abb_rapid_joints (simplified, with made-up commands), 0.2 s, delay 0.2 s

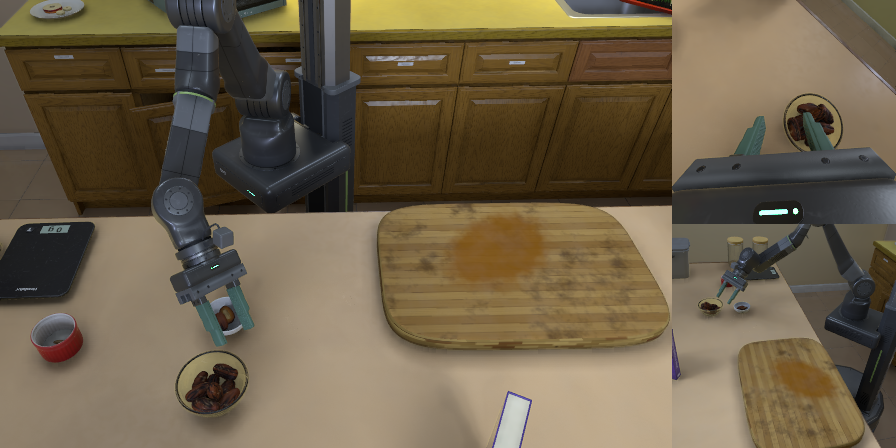R joints -36 47 81 -117 -34 -117, 529 517 97, 11 70 -71, 95 14 29, 50. Torso joints 444. Camera 786 1039 836, -50 -54 -67, -73 69 0
MoveAbsJ [-36.2,46.7,80.7,-117.4,-33.8,-116.7], v10, fine, tool0;
g_MoveTo 50.3;
Set_torso [443.8];

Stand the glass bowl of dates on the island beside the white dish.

MoveAbsJ [-33.1,39.2,83.6,-123.1,-38.5,-111.9], v200, fine, tool0;
